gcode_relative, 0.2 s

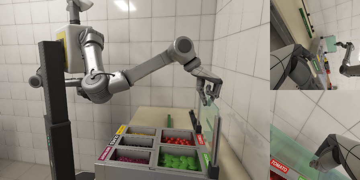R 280 -809 304, 1 -1 -100, 67 -74 2, 0, tips 17 43 134, 18 57 135, 7 49 68, -11 47 60. L 99 -17 214, -55 -80 24, -68 59 43, 104, tips 9 10 133, 25 -112 135, 6 -113 135, -11 -113 131. Base. Camera -319 -1154 490, 58 79 -21, 81 -59 -1

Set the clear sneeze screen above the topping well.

T1 G91 G1 X0.3 Y-0.1 Z-17.7
